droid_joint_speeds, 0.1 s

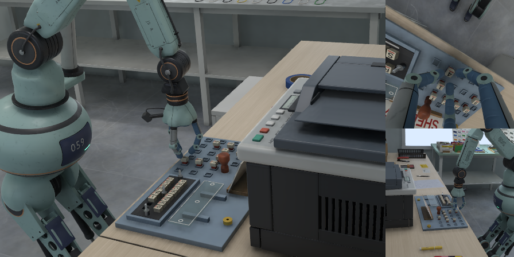R joints -7 32 121 -1 19 -83, 387 52 61, -1 1 -100, -1 100 1, 27, tips 0 -22 147, 19 11 147, -19 11 147. Torso joints 272. Base. Camera 1126 -1231 811, -44 80 -42, 89 44 -9

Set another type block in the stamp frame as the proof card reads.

[-0.01, 0.03, -0.02, 0.00, -0.01, 0.01, 0.81, 0.000, 0.000, 0.000, 0.000, 0.000, 0.000, 0.000, 0.000, 0.000, 0.000, 0.000, 0.000, 0.00]
